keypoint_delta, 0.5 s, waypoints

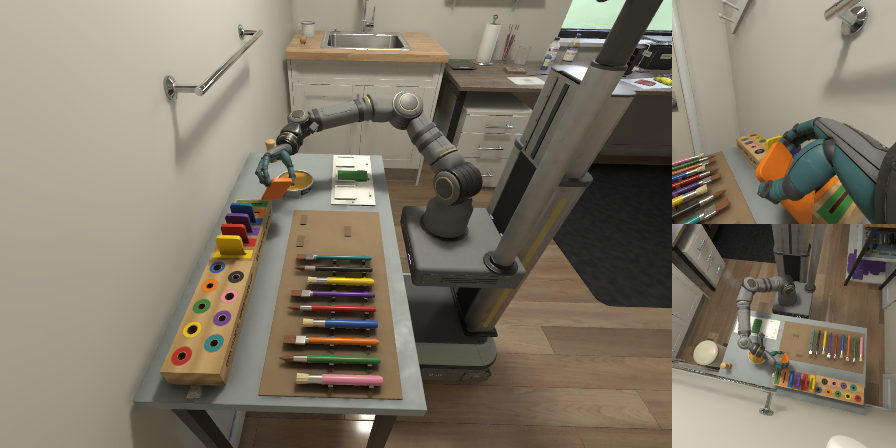R -134 436 653, 25 54 -81, -84 -30 -46, 51, tips 13 8 104, 20 71 106, 5 71 105. Base. Camera 577, 1 66 75, 100 -1 0

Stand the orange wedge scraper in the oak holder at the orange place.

R450539545449390428455425487t501516498i499491500m500491499 B500500500
